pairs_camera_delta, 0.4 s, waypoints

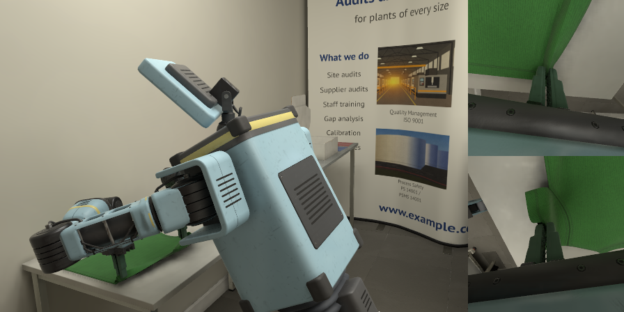R -182 277 1450, 13 98 14, -87 4 50, 4. L -348 364 1265, 17 98 12, 85 -8 -52, 5. Base. Camera 616, -4 -98 -19

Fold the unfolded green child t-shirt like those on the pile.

R: position x=-34 y=-22 z=+15 rotation rx=-1.4 ry=+0.6 rz=-2.5 grip=+1 | L: position x=-9 y=-7 z=+5 rotation rx=-2.5 ry=+0.8 rz=-3.6 grip=+1 | base forward=+0 left=+0 turn_left=+0.0
